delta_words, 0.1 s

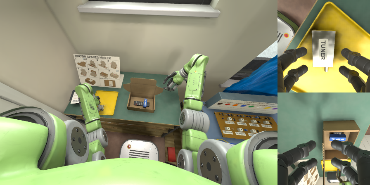R 208 556 415, -44 90 6, -13 0 -99, 25, tips 18 -21 147, 18 21 146, -18 21 147, -18 -20 147. L -342 730 324, 0 100 0, -50 0 86, 60, tips 18 38 146, 18 -38 147, -18 -38 147, -18 38 147. Base. Head 6 57. Camera 775, 0 84 54, 100 0 0

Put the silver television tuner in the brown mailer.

R right 0 open 1t500500500i500500500m500500500r500500499 L right 1 down 19 away 1 tipaway 0 open 1t500500500i500500500m500499500r500500500 B500500500 E500500
